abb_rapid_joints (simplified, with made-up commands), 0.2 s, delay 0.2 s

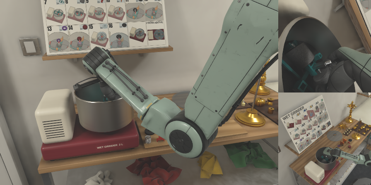R joints 10 14 103 -37 -92 22, 570 -219 164, -23 -25 -94, 66 -75 3, 50, tips 20 20 149, 30 88 150, 8 90 150, -13 52 68. Torso joints 789. Base. Camera 115 381 562, 45 -78 -43, -87 -49 -3
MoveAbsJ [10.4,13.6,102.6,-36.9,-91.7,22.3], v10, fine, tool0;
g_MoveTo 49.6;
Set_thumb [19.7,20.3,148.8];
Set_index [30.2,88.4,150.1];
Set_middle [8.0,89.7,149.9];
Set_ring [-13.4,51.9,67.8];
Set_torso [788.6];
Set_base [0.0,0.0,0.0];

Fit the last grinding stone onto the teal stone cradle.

MoveAbsJ [10.3,12.9,100.9,-36.9,-89.8,23.8], v40, fine, tool0;
g_MoveTo 34.6;
Set_thumb [21.8,51.8,141.6];
Set_index [28.8,72.6,146.9];
Set_middle [7.4,73.8,145.5];
Set_ring [-13.4,51.3,68.1];
Set_base [-0.1,0.0,0.0];
